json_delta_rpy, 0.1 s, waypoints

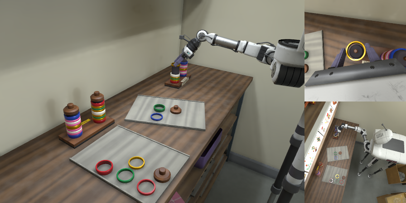R 846 -263 150, 58 27 -77, 42 -91 0, 59. Base. Camera 241 943 588, 48 -74 -47, -83 -55 3

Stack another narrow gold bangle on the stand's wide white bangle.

{"arm": {"position": {"x": -1.2, "y": 0.8, "z": -28.0}, "grip": 0.50}, "base": {"forward": -0.4, "left": 0.4, "turn_left": 0.0}}
